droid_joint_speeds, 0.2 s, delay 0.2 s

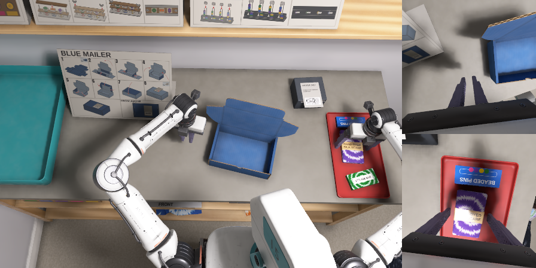R joints 109 53 -122 74 106 -78 18, 529 -413 819, -1 0 -100, -3 -100 0, 111. L joints 125 41 -123 92 116 -82 29, 492 246 922, 0 0 -100, -21 -98 0, 20. Torso joints 257. Base. Camera 8 183 2127, 39 1 -92, 4 -100 1

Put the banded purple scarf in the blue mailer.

[0.00, 0.00, 0.00, 0.00, 0.00, 0.00, 0.00, 0.44, 0.00, 0.00, 0.00, 0.00, 0.00, 0.00, 0.00, 0.84, 0.000, 0.000, 0.000, 0.00]
